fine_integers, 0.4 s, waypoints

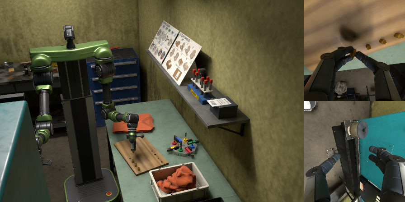R 777 -343 250, 67 -7 -74, 73 -7 67, 70, tips 0 -44 146, 12 43 147, -12 43 147. L 456 295 93, 0 0 -100, 93 -37 0, 3, tips 0 10 143, 12 -10 146, -12 -9 146. Base. Camera 2133 -184 1386, -83 31 -46, 36 93 -1
77733,-34260,25005,18588,16894,6487,6972,0,-4397,14581,1151,4285,14659,-1152,4286,14659,45570,29536,9313,25929,17673,37,327,0,1049,14317,1151,-1031,14602,-1151,-945,14555,0,0,0

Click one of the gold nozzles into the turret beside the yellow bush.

77740,-34215,25013,18580,16895,6474,7031,0,-4499,14575,1151,4353,14670,-1152,4353,14670,45381,42073,16239,23759,20567,-14,0,0,-448,13571,1152,514,13907,-1152,422,13969,-2,1,-1
